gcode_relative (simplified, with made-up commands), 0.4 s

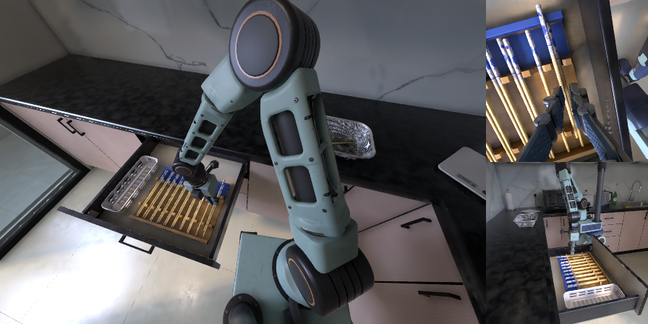R 237 305 698, 0 -13 -99, -15 -98 13, 11. Base. Camera -9 145 1349, 58 8 -81, 14 -99 0

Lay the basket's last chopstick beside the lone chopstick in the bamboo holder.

G91 G1 X86.6 Y-13.3 Z4.8 A2.8 B-9.9 C0.5 S6.0
